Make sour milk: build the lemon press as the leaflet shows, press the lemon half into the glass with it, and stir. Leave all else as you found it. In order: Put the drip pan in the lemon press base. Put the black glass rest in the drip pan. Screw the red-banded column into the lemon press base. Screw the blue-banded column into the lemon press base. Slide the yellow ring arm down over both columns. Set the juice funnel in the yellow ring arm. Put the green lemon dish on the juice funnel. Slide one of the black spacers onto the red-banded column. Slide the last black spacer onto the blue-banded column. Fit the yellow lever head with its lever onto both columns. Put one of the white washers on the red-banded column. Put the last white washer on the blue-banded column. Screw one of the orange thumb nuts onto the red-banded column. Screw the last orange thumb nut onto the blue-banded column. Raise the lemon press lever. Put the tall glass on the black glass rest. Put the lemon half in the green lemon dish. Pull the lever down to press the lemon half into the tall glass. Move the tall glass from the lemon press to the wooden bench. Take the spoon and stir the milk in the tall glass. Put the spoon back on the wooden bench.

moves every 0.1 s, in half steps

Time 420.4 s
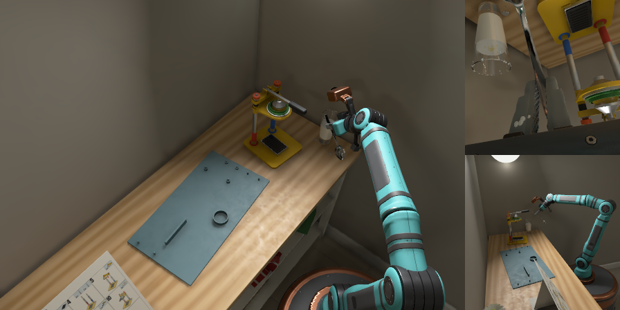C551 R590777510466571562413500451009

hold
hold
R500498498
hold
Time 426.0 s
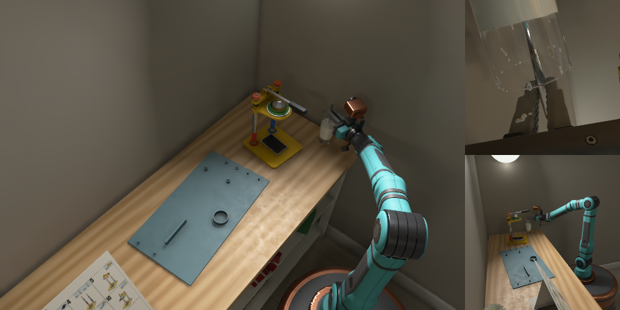C551 R600794546451500587413500451010

R516498499
R512496510
R503496518
R494496521
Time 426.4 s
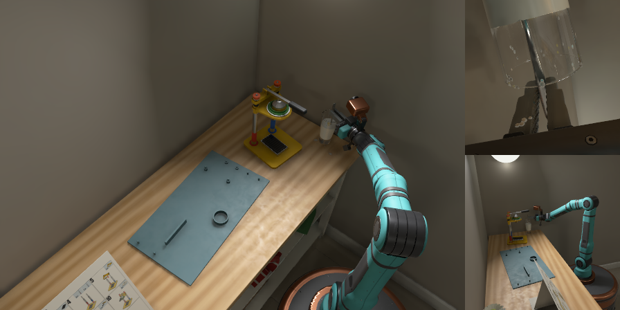C551 R602793547451500587413500451010

R485498517
R481498509
R483496495
R487496484
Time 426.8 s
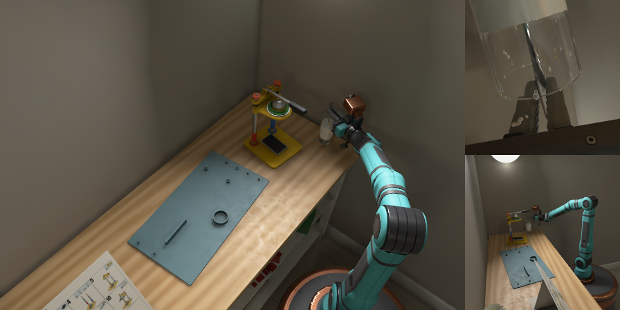C551 R599794549451500587413500451010

R496496476
R506498475
R515498479
R518498487
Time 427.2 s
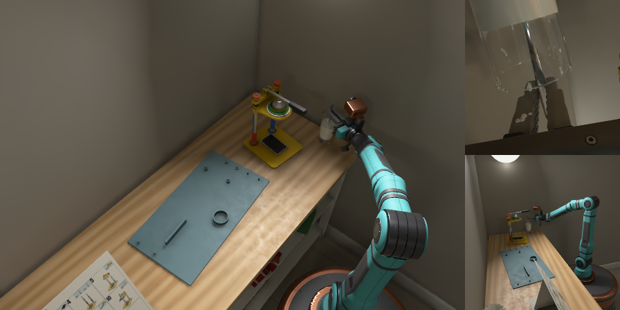C551 R600794546451500587413500451010

R516496499
R512496510
R503496518
R493498519
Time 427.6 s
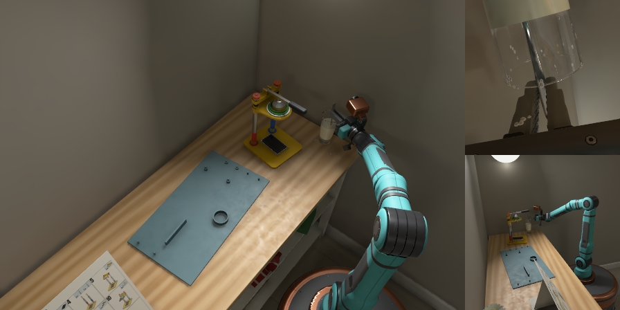C551 R602793548451500587413500451010

R484498515
R479496508
R481496495
R487496486
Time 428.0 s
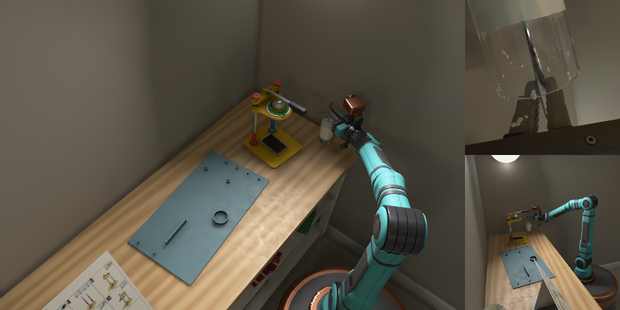C551 R599794549451500587413500451010

R498498478
R506498475
R515498479
R518496485
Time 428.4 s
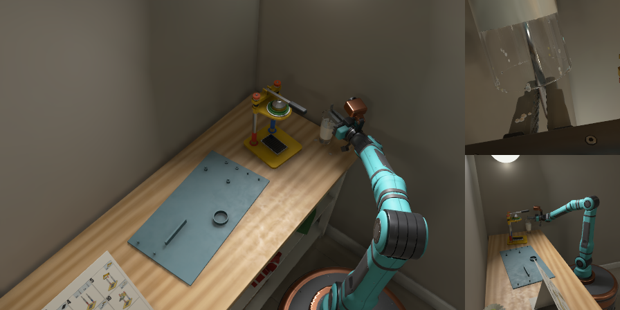C551 R600794546451500587413500451010

R515496491
hold
hold
hold
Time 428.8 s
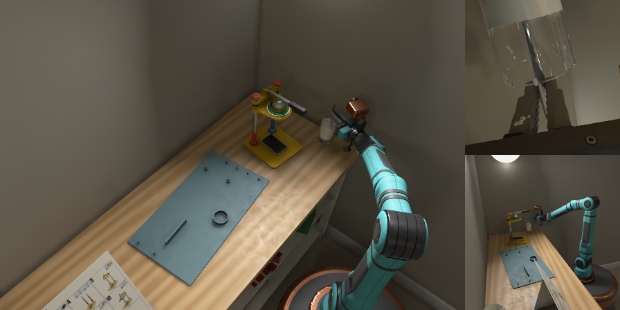C551 R602794545451500587413500451010

hold
hold
hold
R499496496
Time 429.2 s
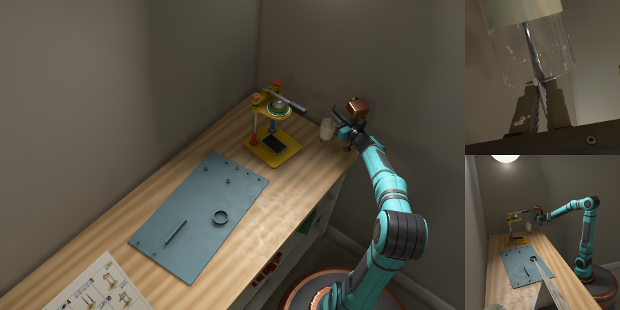C551 R602794545451500587413500451010

hold
hold
R501496506
R502496512
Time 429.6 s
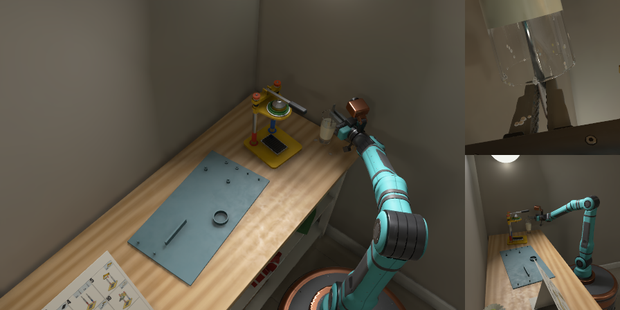C551 R602793545451500587413500451010

R499496520
R493498519
R487498517
R481498507
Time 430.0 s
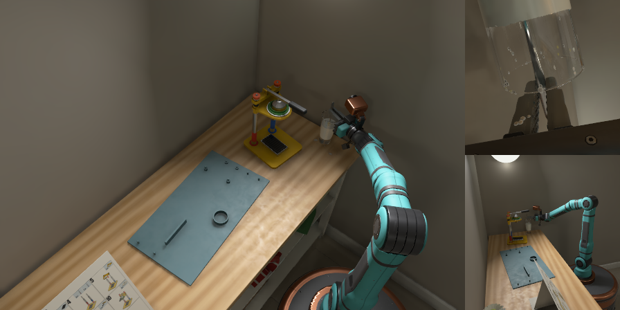C551 R601793549451500587413500451010

R483496495
R487496484
R496496476
R506498475
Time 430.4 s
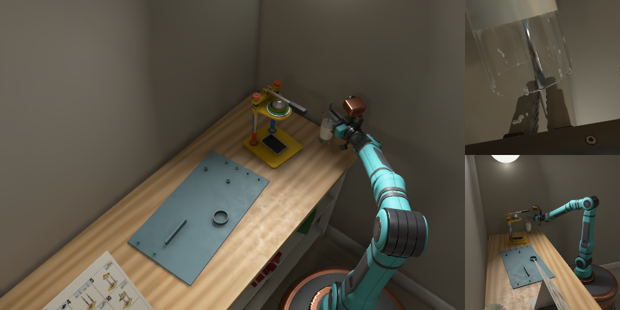C551 R599793547451500587413500451010

R513498480
R518498487
R518496499
R512496510
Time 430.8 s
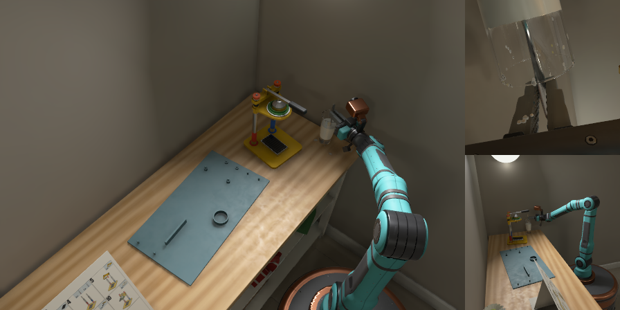C551 R602793545451500587413500451010

R503496518
R494498521
R485498517
R479498510
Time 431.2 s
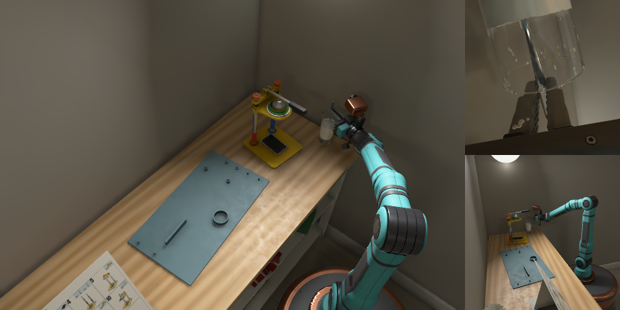C551 R601794549451500587413500451010

R481496495
R487496484
R498496476
R506496475
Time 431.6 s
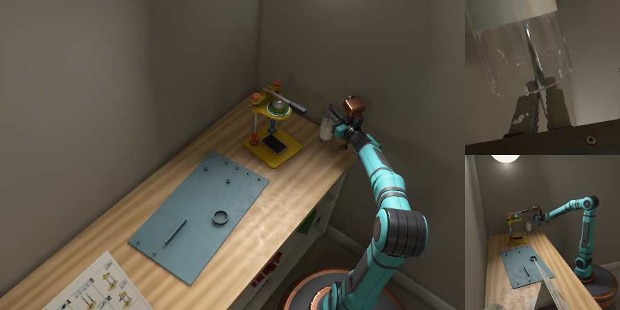C551 R599793547451500587413500451010

R515498479
R518498487
R518498499
R512496510
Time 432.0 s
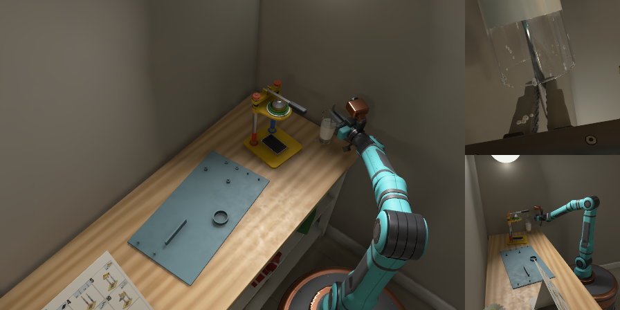C551 R602793546451500587413500451010

R501496518
R491496520
R484498515
R481498507
